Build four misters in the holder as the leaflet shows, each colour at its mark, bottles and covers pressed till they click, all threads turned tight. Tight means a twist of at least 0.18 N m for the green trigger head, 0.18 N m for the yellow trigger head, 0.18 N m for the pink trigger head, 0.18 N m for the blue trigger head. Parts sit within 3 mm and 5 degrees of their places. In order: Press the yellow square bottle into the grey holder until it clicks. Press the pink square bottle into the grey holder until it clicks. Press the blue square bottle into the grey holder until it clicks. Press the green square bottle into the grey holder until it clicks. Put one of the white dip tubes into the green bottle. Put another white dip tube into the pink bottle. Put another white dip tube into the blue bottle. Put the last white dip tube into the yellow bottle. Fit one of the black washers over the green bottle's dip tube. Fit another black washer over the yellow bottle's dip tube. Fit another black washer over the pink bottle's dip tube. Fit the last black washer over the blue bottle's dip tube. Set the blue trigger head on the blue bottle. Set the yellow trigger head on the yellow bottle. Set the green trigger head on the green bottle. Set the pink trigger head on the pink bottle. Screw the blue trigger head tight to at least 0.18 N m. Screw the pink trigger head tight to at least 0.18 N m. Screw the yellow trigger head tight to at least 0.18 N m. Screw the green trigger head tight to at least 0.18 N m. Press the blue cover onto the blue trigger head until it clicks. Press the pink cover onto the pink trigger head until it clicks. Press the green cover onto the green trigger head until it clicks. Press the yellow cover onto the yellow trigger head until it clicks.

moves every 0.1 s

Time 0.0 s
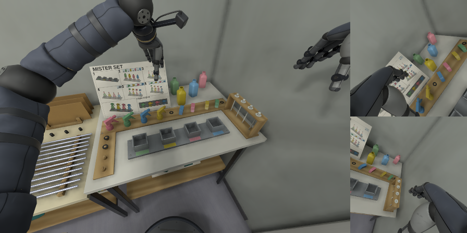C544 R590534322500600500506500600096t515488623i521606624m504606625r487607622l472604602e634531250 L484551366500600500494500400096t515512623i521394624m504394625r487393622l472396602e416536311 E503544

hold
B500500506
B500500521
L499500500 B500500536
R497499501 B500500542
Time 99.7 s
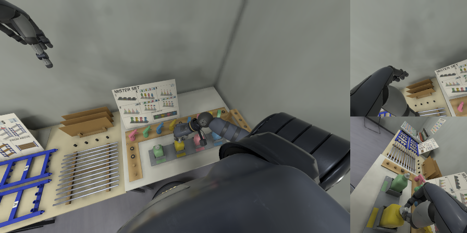C556 R507666320495600500400495498000t515535624i516557626m506545563r490543556l478542551e598611278 L408546335500600500552500415096t515512623i521394624m504394625r487393622l472396602e383531251 E469556

hold
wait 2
Lm500501500
Li498500500m500515500r500508501l500501501
Li496500500m500547485r500538496l502520507
Li495500500m501555465r502563471l505552498
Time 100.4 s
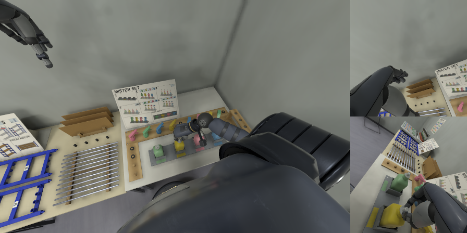C556 R507667320495600501400495498000t515535624i516557626m506545563r490543556l478542551e597611278 L408546335500600500552500415092t515512623i519394624m504415623r487408623l472401605e383531251 E469556

Lm502541453r502553450l507562471
Li498500500m502517465r502525452l505540452
Lr501504474l502513464
Ll500500483
Lr500500498
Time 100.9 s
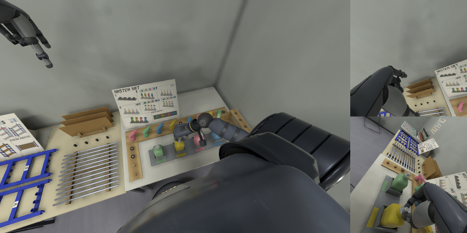C556 R507667320495600501400495498000t515535624i516557626m506545563r490543556l478542551e598611278 L408546335500600500552500415072t515512623i515395624m506457575r490460568l478462563e383531251 E469556

Rt501506499i501494498 L501506499500501500500t500492501i500508501r500500498l500499497
R500499500t500501500i500499500 L503516497500502500500t500488501i500511501
R500498500t500498500i500502500 L504529494500504500500t500487501i500512501
R500498500t500497500i500503500 L506541491500507500500t500489497i500513491
R500496500t500496500i499503500 L508549489500508500500t500489491i500514486l501500500
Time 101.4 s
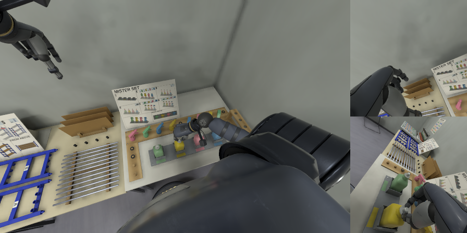C556 R507666320495600501400495498004t515533625i516559626m506545563r490543556l478542551e598610278 L410558333500600500546500411049t515497624i515411624m506457575r490460566l478461560e380539248 E469556

R500492499t500493500i499508500m500500502r500499502l500499502 L509552489500508500500t501487483i501512484
R500488499t500495500m500501504r500497503l500498504 L509552489500508500500i501510491e491526485
R500483500m500500505r500498506l500499503 L509552489500508499500t500490491i500503496e492523484
R500478500m500498507r500499504l501498503 L509552489500508499500t499497497i500502499e494525485
R500474500l501498503 L509552489500508500500t500497499i500502500
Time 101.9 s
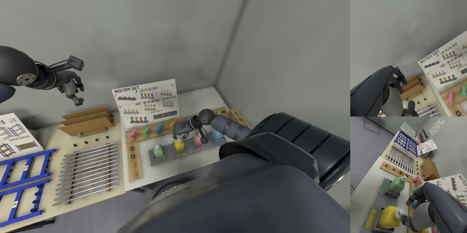C556 R507658320495600501400495498014t514527625i515567626m506544569r490540561l478540555e599609280 L415586327500600500533500405026t516481607i516425608m506457575r490460566l479461560e375553240 E469556

R500472500m500499504r500500502 L509552489500508500500t500499499i501504499m500500499
R501472500m500500502r500500502 L509552488500508500500t501490497i502511496m500500497r500499498l500500498
R501474500m500500502r500500502l501500501 L508552489500508500500t500499499i500503499m500500499r500499500l500500499
R500478500r500500502 L508552489500508500500t501492498i501507498m500500498r500500498l500500498
R499483500r500500502l500501501e499498505 L509552489500508500500t500503501i499494502m500500502r500500501l500500501e501521488
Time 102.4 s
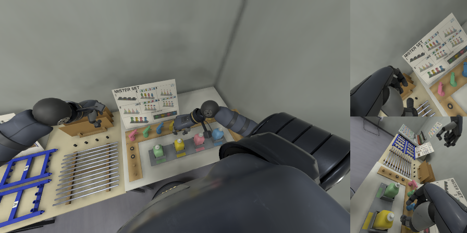C556 R507644320495600501400495498013t514527625i515567626m507543574r490540564l479538558e602605284 L420615321500600500518500402016t517476605i517433606m506457573r490459565l479461558e375568233 E469556

R500489500r500500502e498500502 L509552489500508500500i499495502
R500494500l500501501 L509551489500508500500
R500497500500499500500 L509552488500508500500t500502501
L509552489501508500500
L509552489501508499500
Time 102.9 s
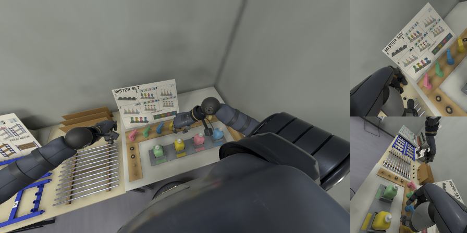C556 R507641320495600501400495497013t514527625i515567626m507543574r490540566l479539559e602605285 L425644315499600500502500400021t517478606i517428608m506457575r490459566l478461559e377580227 E469556

L509552489500508499500e508519495
L509552489500508500500e509518497
L509552489501508500500e511520497
L509552489501508500500
L508551489500508500500
